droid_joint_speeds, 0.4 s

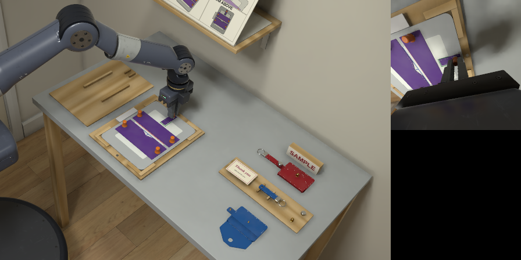R joints 26 67 45 0 68 63, 620 -276 32, 0 1 -100, 100 1 0, 11. Torso joints 495. Base. Camera -298 -1020 1212, 56 40 -73, 67 -73 13

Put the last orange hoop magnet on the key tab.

[0.00, -0.01, 0.02, -0.02, -0.03, 0.01, 0.78, 0.000, 0.000, 0.000, 0.000]
